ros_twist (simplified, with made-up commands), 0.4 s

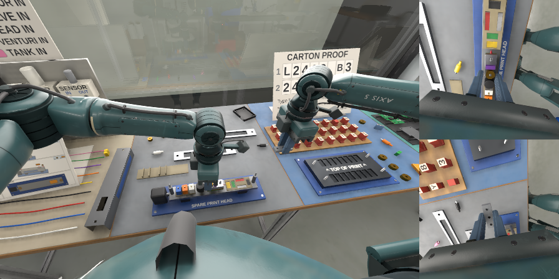R 419 -288 926, 0 0 -100, -100 -1 0, 17. L 361 -43 876, 0 1 -100, -99 16 0, 27. Base. Head -8 45. Camera 110 -11 1302, 70 -10 -71, -14 -99 0

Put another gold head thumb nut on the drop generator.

right_twist: {linear: {x: 0.000, y: 0.000, z: 0.000}, angular: {x: 0.00, y: 0.00, z: 0.00}}
right_gripper: {position: 0.000}
left_twist: {linear: {x: -0.005, y: 0.064, z: 0.110}, angular: {x: 0.00, y: 0.00, z: 0.10}}
left_gripper: {position: 0.027}
cmd_vel: {linear: {x: 0.000, y: 0.000}, angular: {z: 0.000}}
head: {pan: 0.00, tilt: 0.00}
